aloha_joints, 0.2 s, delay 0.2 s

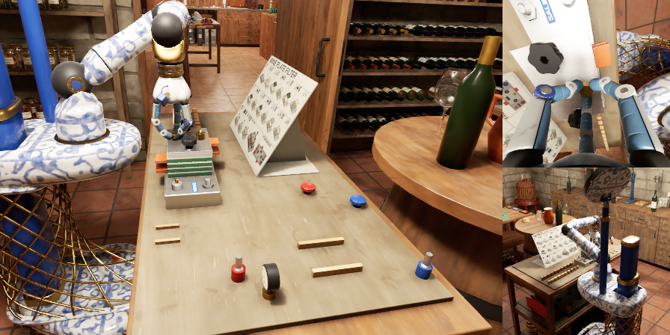R joints 158 -60 79 116 59 87 129, 341 -250 143, 1 1 -100, -71 71 0, 14, tips 0 -14 146, 14 6 146, -14 9 146. Torso joints 482. Base. Camera 330 -1116 479, 22 87 -45, 97 -22 4
[2.762, -1.051, 1.373, 2.020, 1.028, 1.519, 2.250, 0.10, 0.000, -0.014, 0.146, 0.014, 0.006, 0.146, -0.014, 0.009, 0.146, 0.482, 0.000, 0.000, 0.000]

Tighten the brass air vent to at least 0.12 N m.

[2.755, -1.047, 1.371, 2.023, 1.025, 1.515, 2.236, 0.00, 0.000, -0.012, 0.144, 0.008, 0.005, 0.143, -0.009, 0.006, 0.144, 0.482, 0.000, 0.000, 0.000]
